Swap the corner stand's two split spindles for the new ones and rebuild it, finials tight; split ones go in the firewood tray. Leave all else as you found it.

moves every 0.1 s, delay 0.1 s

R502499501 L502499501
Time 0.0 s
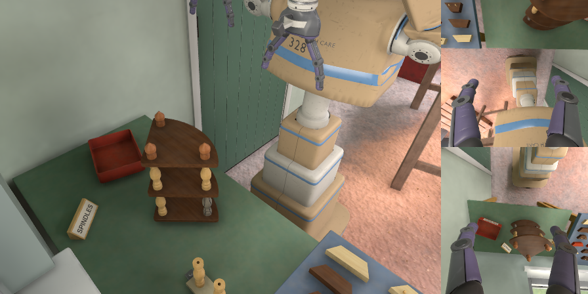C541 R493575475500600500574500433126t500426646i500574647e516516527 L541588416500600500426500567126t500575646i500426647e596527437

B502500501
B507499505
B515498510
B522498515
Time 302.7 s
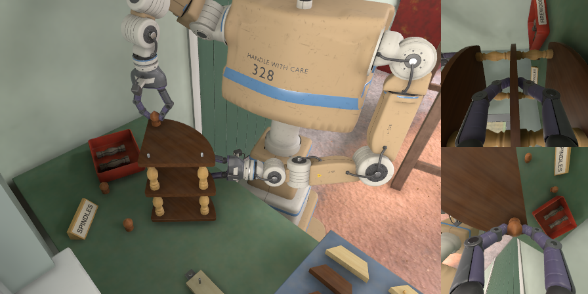C541 R454627429500600500413500550020t500482646i500518646e434541477 L481667419401500511500600500005t500511645i500489646e606653407

R502498500500553500500e500501499
R502498500500553500500
R502498500500553501500
R501498500500554500500
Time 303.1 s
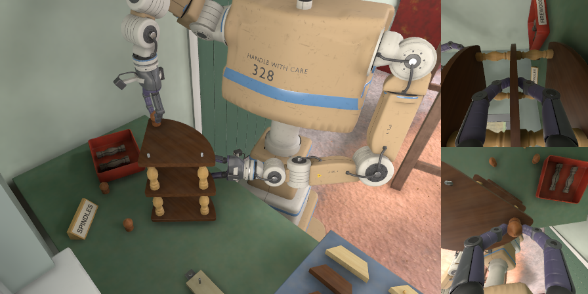C541 R454627429500600500474500597020t500482646i500519646e433542477 L481667419401500511500600500005t500511645i500489646e606654407

R501498500500554500500e499501498
R502498501501553500500
R502498501501555500500
R502498500500553500500
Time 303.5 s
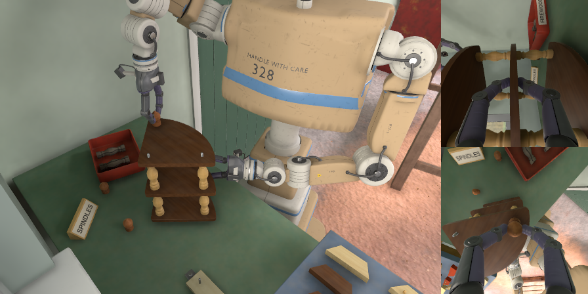C541 R454627430501600501542499591020t500482646i500519646e432543477 L481667419401500511500600500005t500511645i500489646e606653407

R502498500500554501500e500501499
R502498500500555501500
R502498500500553500500
R501498500500553500500e499502499
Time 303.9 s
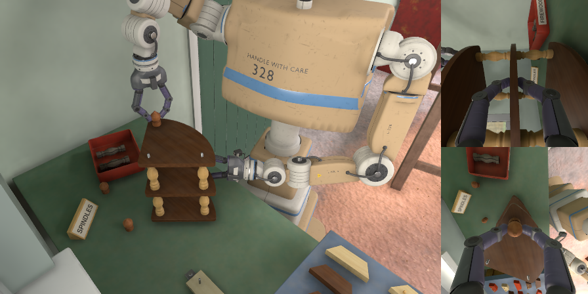C541 R454627429500600500594500534020t500482646i500519646e432544477 L481667419401500511500600500005t500511645i500489646e606654407

R501498500500553500500
R502498500500554500500
R502498501500554500500e502497500
R502498501501554500500e505492501
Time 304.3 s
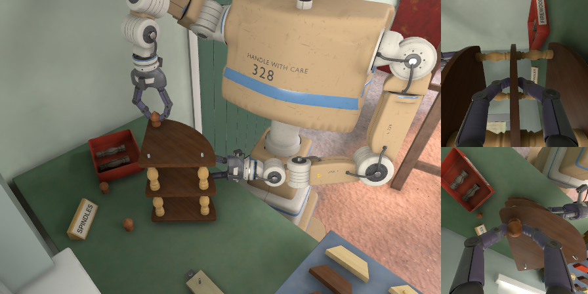C541 R454627429500600500590500457020t500482646i500519646e432544477 L481667419401500511500600500005t500511645i500489646e606654407

R502497501501554500500
R501497500500553500500
R501498500500554500500e499501499
R501498501500555501500
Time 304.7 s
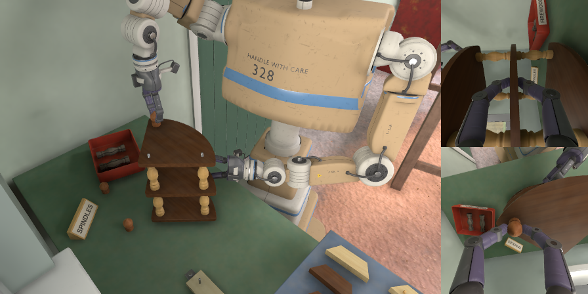C541 R454627429500600500523500403020t500482646i500518646e432544477 L481667419401500511500600500005t500511645i500489646e606654407

R502497501500555501500
R502497501500550500500
R502498501500531500500
R501497501500512500500
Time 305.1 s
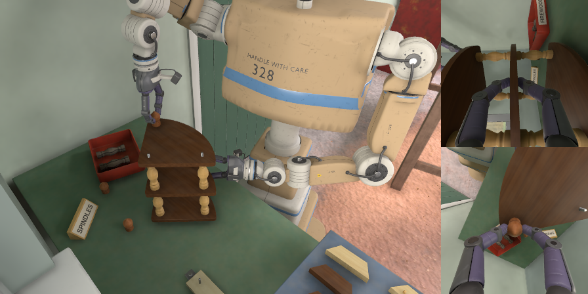C541 R454627429500600500467500405020t500482646i500518646e431545477 L481667419401500511500600500005t500511645i500489646e606653407

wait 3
R502497500
Rt500514495i500480492
Rt500501500i500499500
Rt500498500i500502500
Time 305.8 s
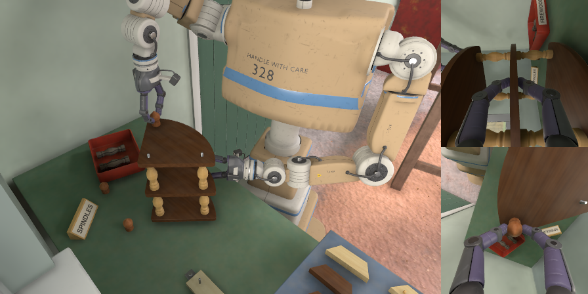C541 R454627429500600500465500406021t500481646i500519646e431545477 L481667419401500511500600500005t500511645i500489646e606653407

Rt500496500i500504500
Rt500495499i500505499
Rt500495500i500505500
R501499501t500497500i500503500
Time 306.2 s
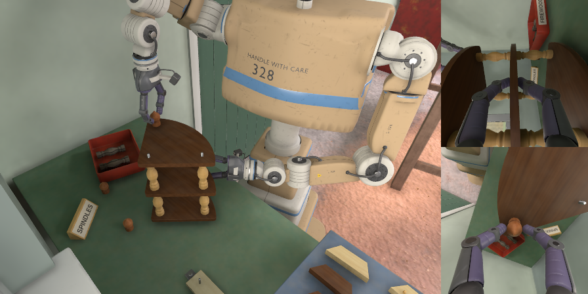C541 R454627429500600500465500406033t500475646i500525646e431545477 L481667419401500511500600500005t500511645i500489646e606653407

hold
R501499501500487500500e502497500
R502499501500465500500
R502498500500450500500
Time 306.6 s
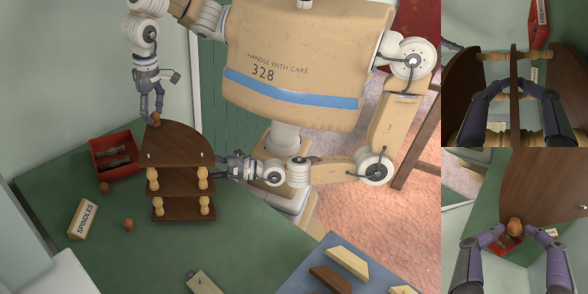C541 R454627429500600500488500401034t500475646i500525646e432544477 L481667419401500511500600500005t500511645i500489646e606653407

R502499500500444500500
R502499501500444500500e502497500
R502498501499443500500
R501498501499443500500
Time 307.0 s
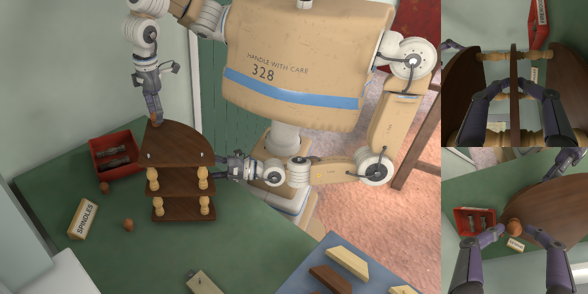C541 R454627430500600500564500423034t500475646i500525646e432543477 L481667419401500511500600500005t500511645i500489646e606653407

R501498500500442500500e503497499
R502499500500444500500
R502499500500444500500
R501498501500443500500e502497499
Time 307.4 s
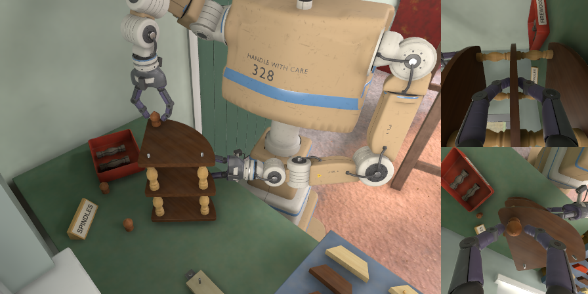C541 R454627429501600500600499508034t500475646i500525646e433542477 L481667419401500511500600500005t500511645i500489646e606654407

R501498501500443500500
R502498501499443500500
R502499500499442500500e503496499
R502499500499443500500
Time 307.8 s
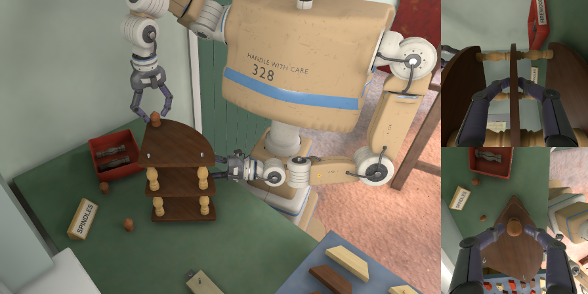C541 R454627429501600500568500573034t500475646i500525646e434541478 L481667419401500511500600500005t500511645i500489646e606653407

R502498501500444501500
R502498501500443500500
R501498501500444500500e503497500
R501499501499444500500
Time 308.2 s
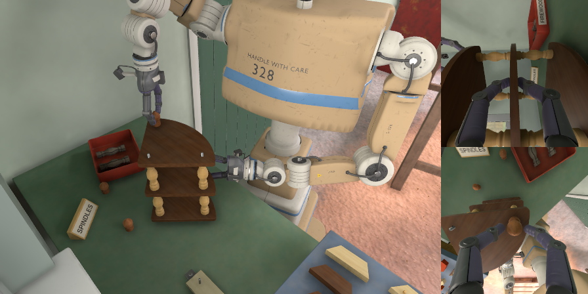C541 R454627429500600501492499600034t500475646i500525646e435540478 L481667419401500511500600500005t500511645i500489646e606653407

R501499501499444500500e498504499 Li500543468
R502498500500443500500
R501498500500443500500
R502498500500443500500
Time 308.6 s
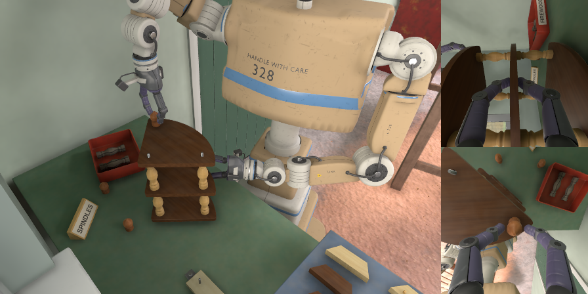C541 R454627429500600500421500561034t500475646i500525646e434540477 L481667419401500511500600500005t500511645i500489646e606654407

R502499501499443500500
R502499501499442500500e502497500
R501499501500443500500
R501498500500456500500
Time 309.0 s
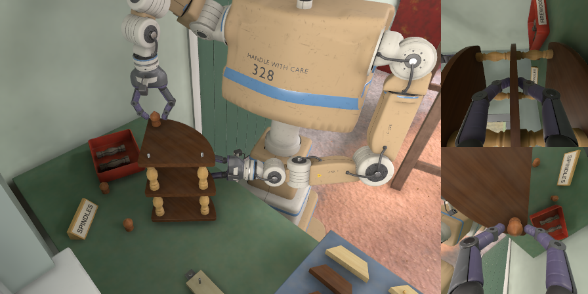C541 R454627429500600500402500482034t500475646i500525646e435539478 L481667419401500511500600500005t500511645i500489646e606653407

R501498500500477500500
hold
R502499501
hold
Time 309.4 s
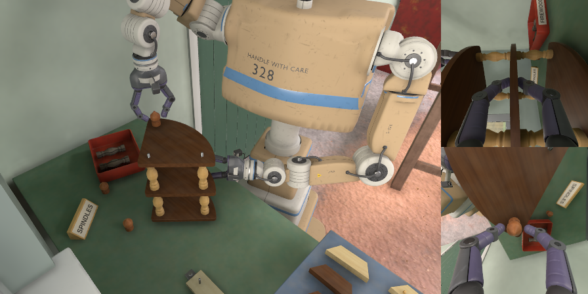C541 R454627429500600500407500463034t500475646i500525646e435539478 L481667419401500511500600500005t500511645i500489646e606653407

Rt500505500i500496500
hold
Rt500505500i500496500
Rt500505500i500496500
Rt500505500i500496500
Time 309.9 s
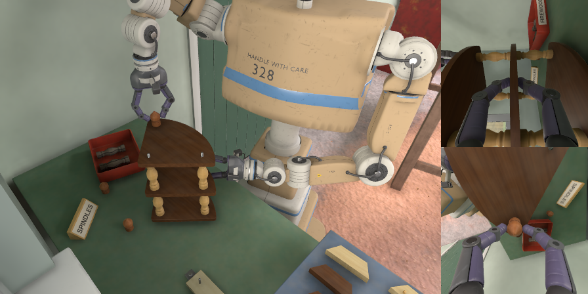C541 R454627429500600500407500463024t500481646i500521647e435539478 L481667419401500511500600500005t500511645i500489646e606653407

Rt500501500i500499500
Rt500512495i500482493
Rt500524488i500465482
Rt500532481i500455471
Rt500531482i500456472
Rt500531482i500456472
Rt500531483
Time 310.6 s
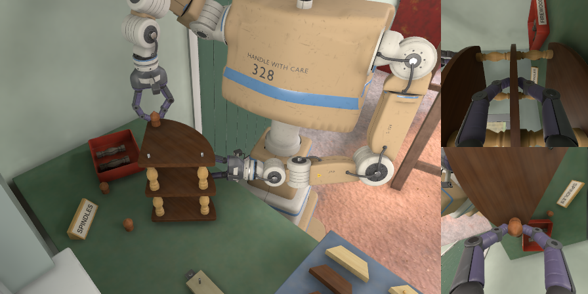C541 R454627429500600500407500463019t500483645i500519646e435539478 L481667419401500511500600500005t500511645i500489646e606653407

R502498501500512500500
R502498501500535500500
R502498500500551500500e499502499
R501498500500555500500
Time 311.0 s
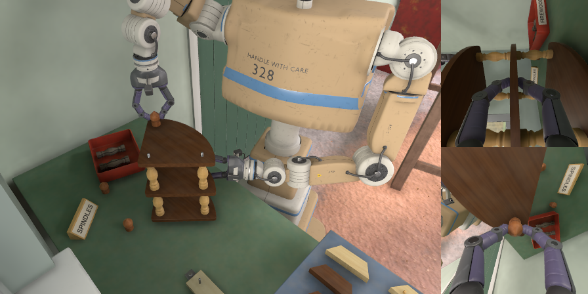C541 R454627429500600500400500506019t500483645i500519646e434540478 L481667419401500511500600500005t500511645i500489646e606653407

R501498501500556500500
R502498501500557500500e500501498
R502498501501557500500
R502498501501557500500
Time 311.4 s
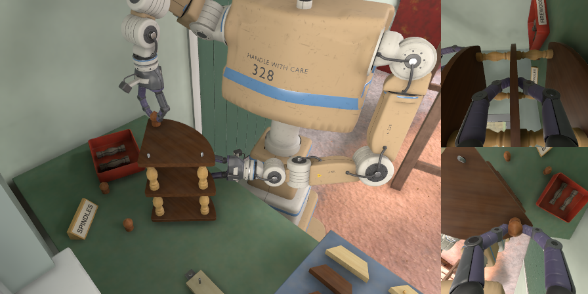C541 R454627429500600500438500578019t500483645i500519646e434541477 L481667419401500511500600500005t500511645i500489646e606653407

R502498501500556500500
R502498501500557501500e499501499
R502498500500557501500
R502498500500557500500
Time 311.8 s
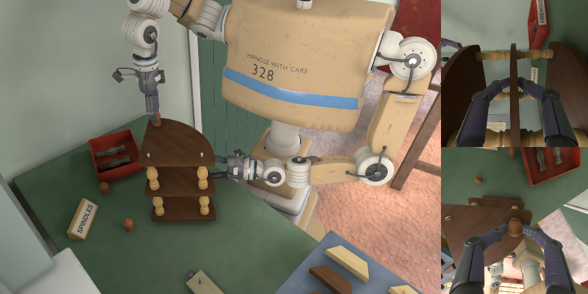C541 R454627430500600500516500599019t500483645i500519646e433542477 L481667419401500511500600500005t500511645i500489646e606653407

R502498500500556500500e498503500
R501498500500556500500
R502498500500557500500
R502498500500557500500e499501499
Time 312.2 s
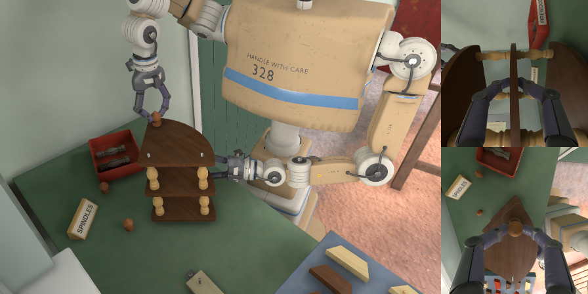C541 R454627430500600500584500555019t500483645i500519646e432544477 L481667419401500511500600500005t500511645i500489646e606654407

R502498500500557500500
R502498500501557501500
R502498500501558500500
R502498500500556500500e500501499
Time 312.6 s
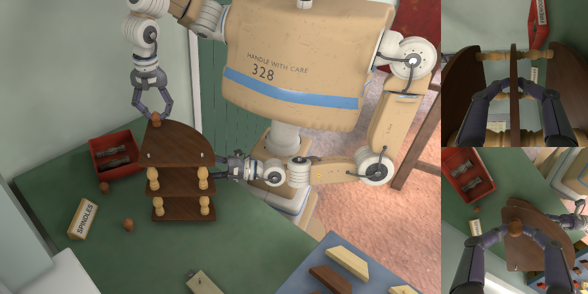C541 R454627430500600500596500473019t500483645i500519646e431545476 L481667419401500511500600500005t500511645i500489646e606653407

R502498500500556500500e502497501
R502498500500557501500e504494501
R502498500500556501500
R502498500500557500500e500500500
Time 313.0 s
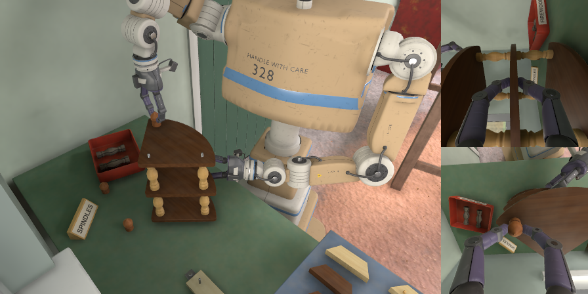C541 R454627429500600500537500407019t500483645i500519646e432543477 L481667419401500511500600500005t500511645i500489646e606654407

R501498500500557500500
R501498500500558500500
R502498501500543500500
R502498501500522500500
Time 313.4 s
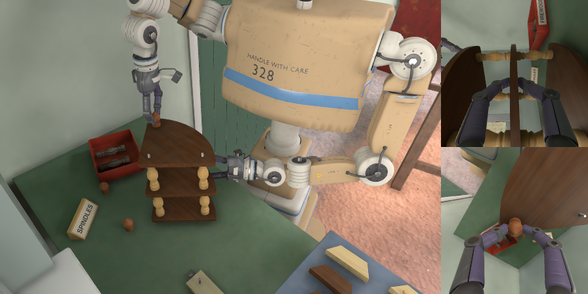C541 R454627429500600500471500404019t500483645i500519646e431545477 L481667419401500511500600500005t500511645i500489646e606654407

hold
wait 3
Rt500516493i500475489
Rt500501500i500499500
Rt500498500i500502500
